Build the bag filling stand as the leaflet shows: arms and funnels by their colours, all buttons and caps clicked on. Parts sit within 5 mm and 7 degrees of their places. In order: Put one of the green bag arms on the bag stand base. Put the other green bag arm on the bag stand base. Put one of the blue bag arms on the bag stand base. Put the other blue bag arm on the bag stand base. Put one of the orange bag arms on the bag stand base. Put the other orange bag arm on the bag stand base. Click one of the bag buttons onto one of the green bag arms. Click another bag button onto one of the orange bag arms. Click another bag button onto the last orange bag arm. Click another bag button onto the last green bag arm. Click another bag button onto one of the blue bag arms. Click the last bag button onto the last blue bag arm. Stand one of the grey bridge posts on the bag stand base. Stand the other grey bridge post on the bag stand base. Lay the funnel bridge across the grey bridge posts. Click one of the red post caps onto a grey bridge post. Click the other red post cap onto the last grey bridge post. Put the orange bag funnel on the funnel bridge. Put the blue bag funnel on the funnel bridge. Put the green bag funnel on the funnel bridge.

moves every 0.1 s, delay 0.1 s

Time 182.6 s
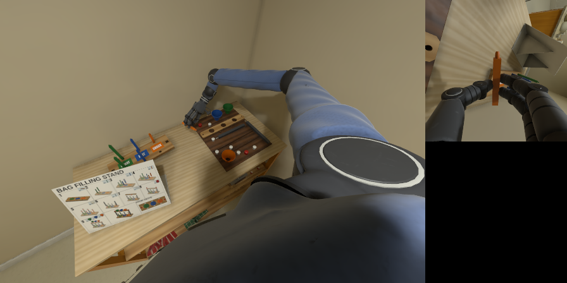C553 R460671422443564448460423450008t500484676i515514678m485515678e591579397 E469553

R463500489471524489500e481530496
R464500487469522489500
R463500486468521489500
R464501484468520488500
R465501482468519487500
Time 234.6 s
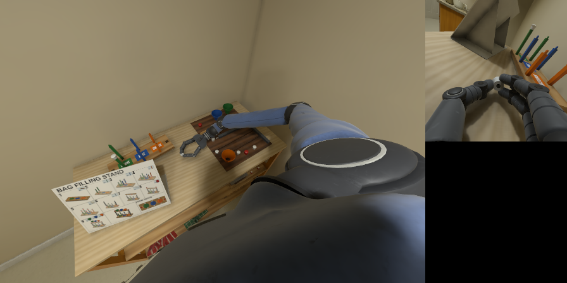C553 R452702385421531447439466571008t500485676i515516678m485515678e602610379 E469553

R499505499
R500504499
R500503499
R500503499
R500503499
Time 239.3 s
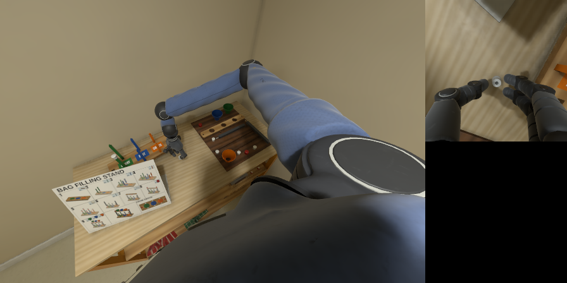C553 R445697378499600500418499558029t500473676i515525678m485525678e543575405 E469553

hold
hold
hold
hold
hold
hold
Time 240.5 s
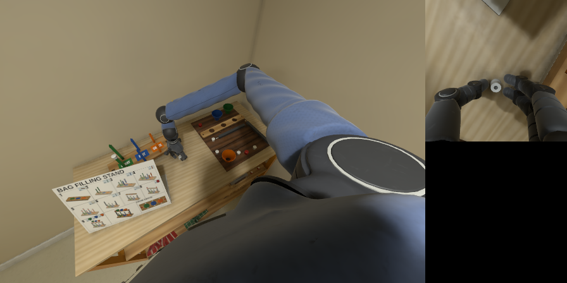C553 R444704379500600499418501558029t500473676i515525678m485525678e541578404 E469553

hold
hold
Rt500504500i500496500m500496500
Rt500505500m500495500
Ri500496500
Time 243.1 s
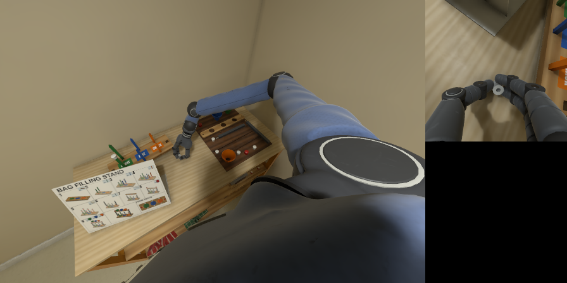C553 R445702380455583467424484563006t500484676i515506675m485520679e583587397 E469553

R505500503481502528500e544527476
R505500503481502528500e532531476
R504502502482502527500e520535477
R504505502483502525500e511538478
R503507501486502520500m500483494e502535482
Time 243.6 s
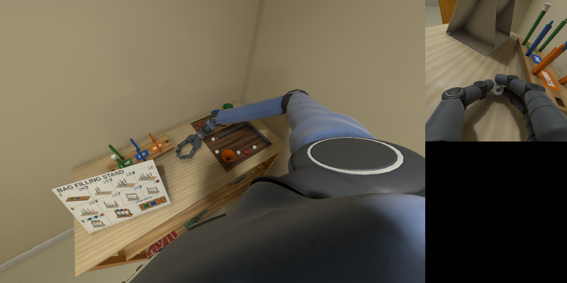C553 R446703381426545449435474571006t500484676i515506675m485519679e596599388 E469553

R502507499490501515500
R501504499494501509500
R500501498
hold
hold
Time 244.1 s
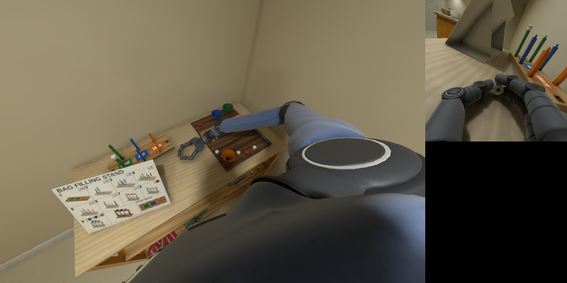C553 R447705381419524446441472576006t500484676i515506675m485519679e597610382 E469553

hold
R500500499
R500501499501500500500
R500502498t500509497m500482493
R500502498
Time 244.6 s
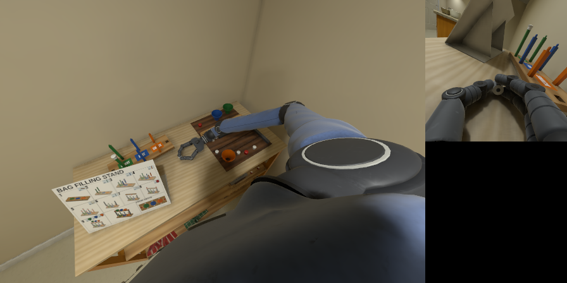C553 R447705381419524446441471576006t500484676i515506675m485519679e597611382 E469553

R500503499
R500502499
hold
R500499499
hold
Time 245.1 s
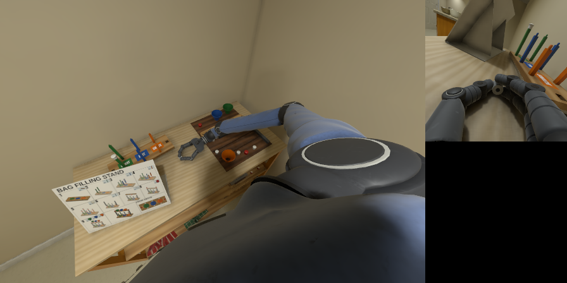C553 R447707381419524446441471576006t500484676i515506675m485519679e596611381 E469553

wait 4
Rt500508497m500486495
Rt500503499m500495498
Rt500499500i500501500m500501500
Rt500498500i500502500m500502500
Rt500497500i500504500m500503500
R499498498t500496500i500505501m500504500
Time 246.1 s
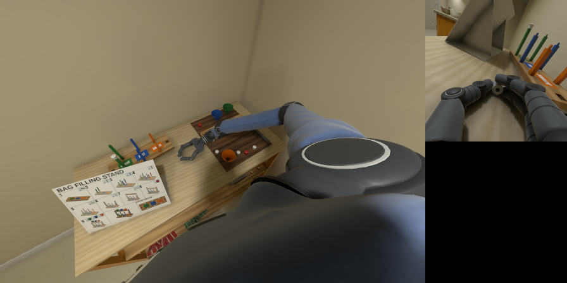C553 R447707381419524446441471576009t500482677i515507674m485521679e596611381 E469553

R499498498t500494500i500511502m500504499
Ri500511502m500501499
Ri500510502
Ri500506502m500499500
hold
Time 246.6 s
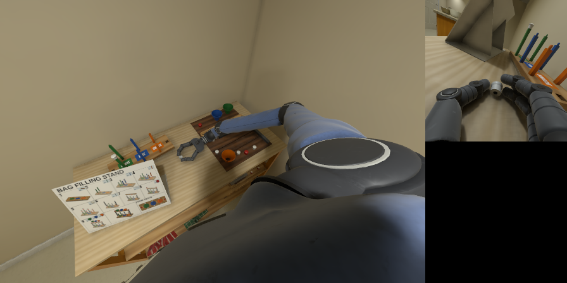C553 R447707381419524446441471576024t500476677i515519677m485524678e596611381 E469553

hold
hold
hold
R499489499503500496500t500499500i500502500m500501500
R499480498507500491500
R498480498511500485500
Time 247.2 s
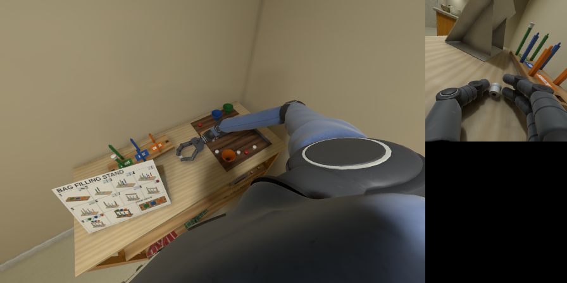C553 R447703381421532448439472574027t500475677i515524678m485524678e598607383 E469553

R497488496513499481500
R496491496515499478500
R496492497516499476500e482468521
R496492497517499475500e474469522
R495493496517499475500e464474522
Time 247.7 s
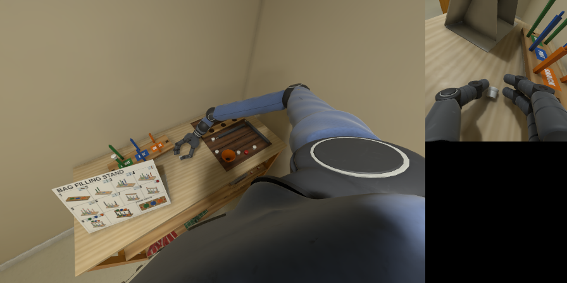C553 R446700381439567459430478568027t500474677i515524678m485524678e596594390 E469553

R495494495517499475500e455477522
R495494495517500475500e445478522
R496495496517500476500
R496498497515499478500
R497500497512499482500
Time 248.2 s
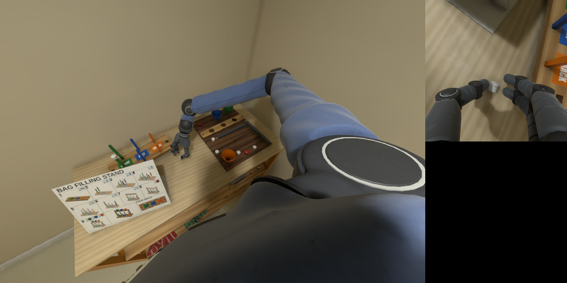C553 R446698380474595484423489563027t500474677i515524678m485524678e573582401 E469553

R497500498509500487500
hold
R500499498501500497500
hold
hold
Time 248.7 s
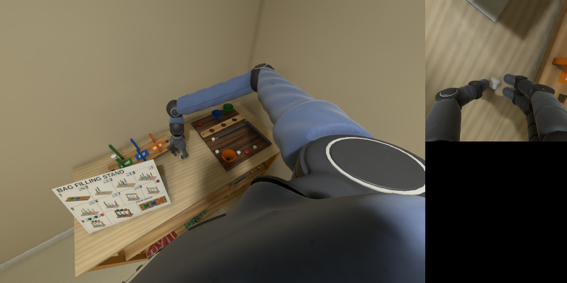C553 R446698380489599494422495562027t500474677i515524678m485524678e555578404 E469553

hold
hold
R499500498
R499500497
hold
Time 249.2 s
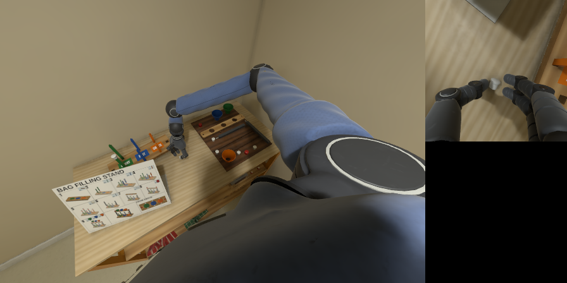C553 R445699380489599494422495562027t500474677i515524678m485524678e555579404 E469553

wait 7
R500498499
hold
hold
R500499499
hold
R500500499
R502506499500499500500
R503512500500499499500
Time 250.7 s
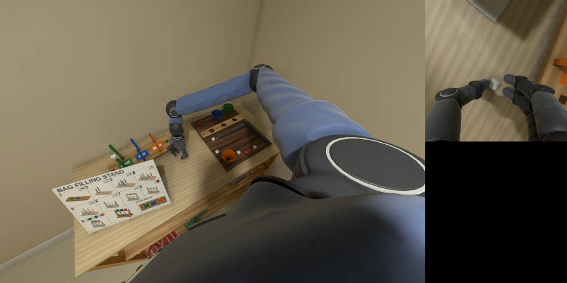C553 R446700380489599493421495562027t500474677i515524678m485524678e555579404 E469553

R503515500500499499500e498507498
R501513499e498504499
R500508499
hold
Rt500504500i500496500m500496500
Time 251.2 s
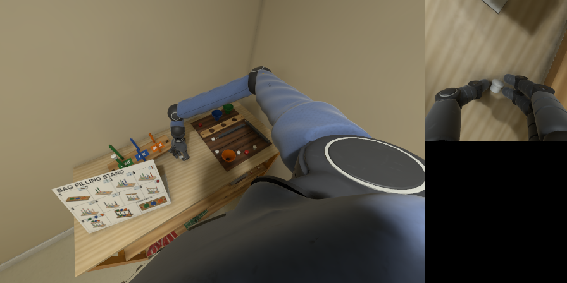C553 R447705380490599493421496561027t500474676i515524678m485524678e554581403 E469553

Rt500505500i500495500m500495500
Ri500495500m500495500
Rt500505500i500495500m500495500
R500499498t500505500i500495500m500495500
Rt500505500i500495500m500495500
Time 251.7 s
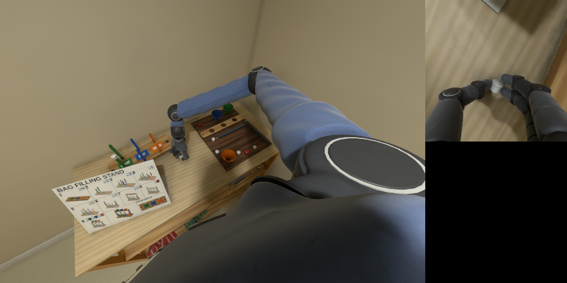C553 R447705380490599493421496561016t500480676i515518678m485519678e554581403 E469553

Rt500499500i500495500m500499500
Rt500499500i500495500
Ri500494500
Ri500494500
Rt500501499i500499499m500498499
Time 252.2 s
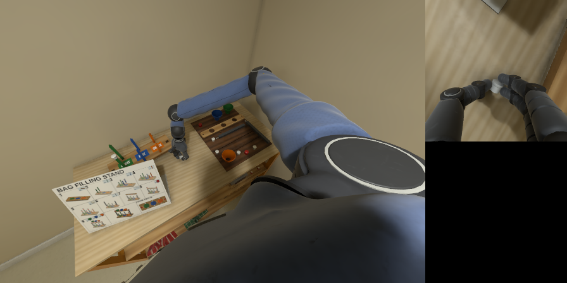C553 R447705380490599493421496561012t500480677i515512679m485519678e554581403 E469553

Rt500509497i500494497m500493498
Rt500516493i500489494m500487495
Rt500521491i500484493m500483494
Rt500517493i500488495m500484494
Rt500512495i500494498m500487495
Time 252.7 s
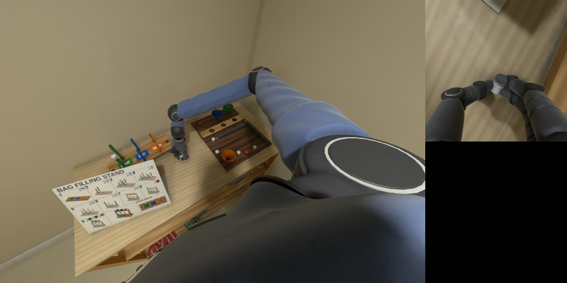C553 R447705380490599493421496561005t500484675i515506676m485518678e554581403 E469553

Ri500496498m500486495
hold
hold
R499487499
R499473499500500501500
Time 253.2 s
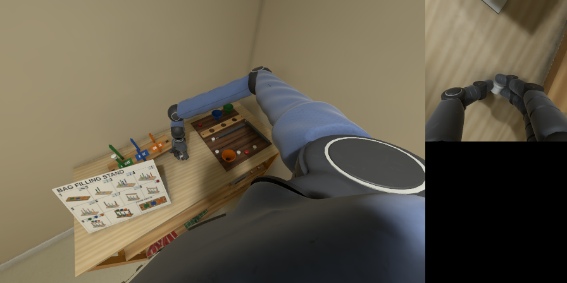C553 R447705380490599493421496561006t500484675i515506676m485518678e554581403 E469553

R496458502498500504500t500513494m500485494
R494448504494499508500t500512495i500496499e528477503
R490441507488498515500t500514494i500495498m500484493
R489439509483498522500t500516493i500493498m500482493
R486442511481498526500t500518492i500492497m500480492
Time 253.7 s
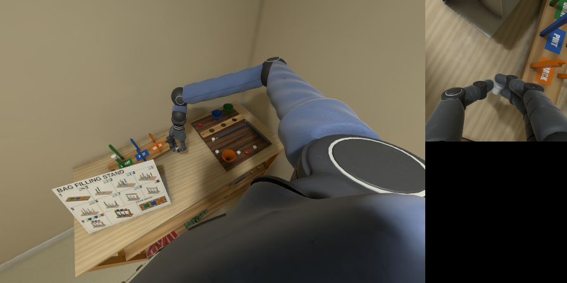C553 R443680383474595482421490560005t500484675i515506676m485518678e566572404 E469553

R481445515481497528500e550506487
R470453520480497529500e531512489
R461463525480498529500e510523492
R454479529481499529500e492537493
R450492532481499529500e475548493
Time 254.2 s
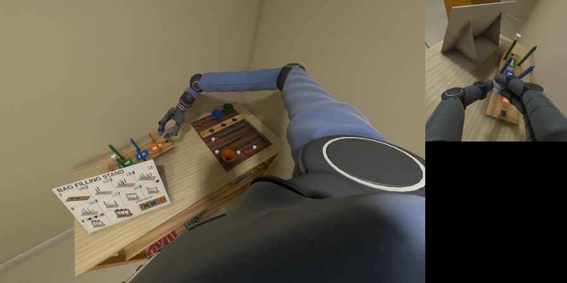C553 R427655392436560452427473563005t500485675i515506676m485518678e584576399 E469553

R448502533481499529500e459555492
R447507532482500528500e447557490
R453516527487501522500e442551489
R462525521492501514500e444539488
R477527511496502508500e460527491
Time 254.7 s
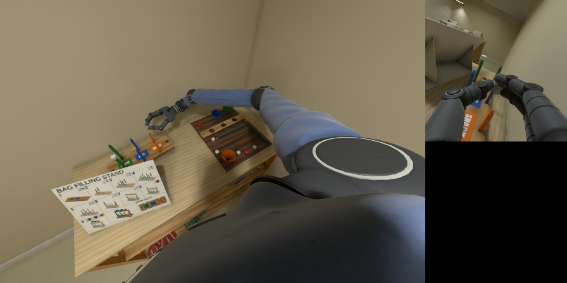C553 R401658408421513440440463571005t500485675i515506676m485518678e562600396 E469553

R490527502i500494497m500480491
R499521499
R500513498500501500500t500512495i500498499m500483493
R500506499t500511495i500499500m500484494
R499503498
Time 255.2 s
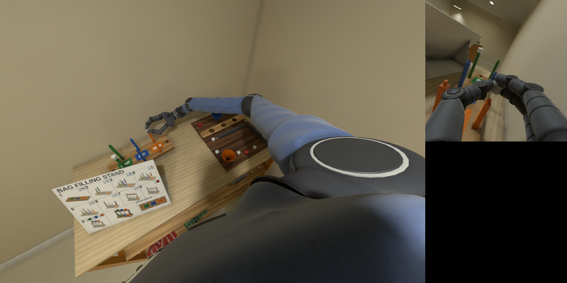C553 R397669411420507440443463573005t500484675i515506676m485518678e551608393 E469553

R499501498
hold
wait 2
R500499499
hold
hold
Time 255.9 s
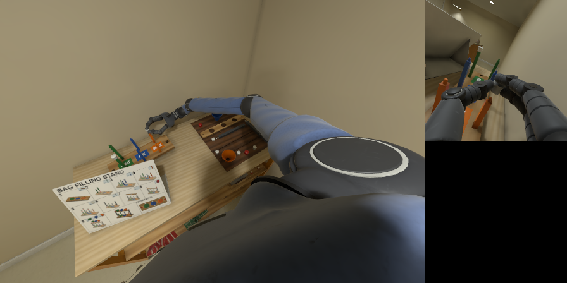C553 R397670411420507441443463573005t500484675i515506677m485518678e551609393 E469553

hold
R500500498
R500502498
R500504498500500501500
R499504498
R499505498
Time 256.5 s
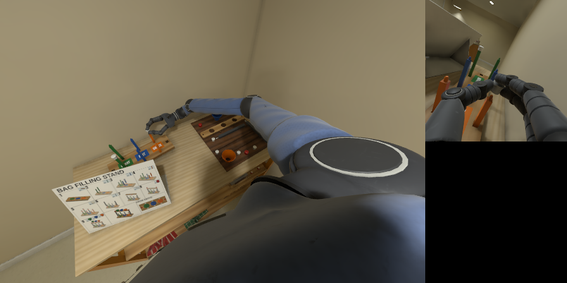C553 R397672411420507441443462573005t500484675i515506677m485518678e550610392 E469553

R499504498
R500505498
R500504498500500500500i500499500m500483493
R500504499
R500504499
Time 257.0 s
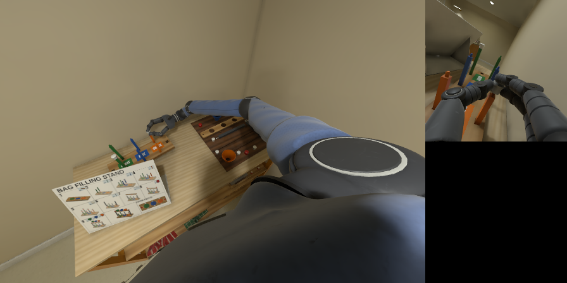C553 R397674411420506441443462573006t500484675i515507677m485518678e549611392 E469553

R500504498
R500504498
R500504499
R499504499
R499503498
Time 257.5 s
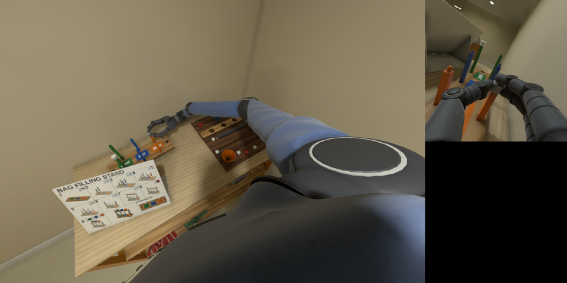C553 R398677411420506441443462573006t500484675i515507677m485518678e547612391 E469553

R500502498500500500500t500513495m500481492
Rt500515494i500497499m500480491
Rt500517492i500495498m500478490
Rt500517492
R500499499500500500500t500518492i500494498m500476489
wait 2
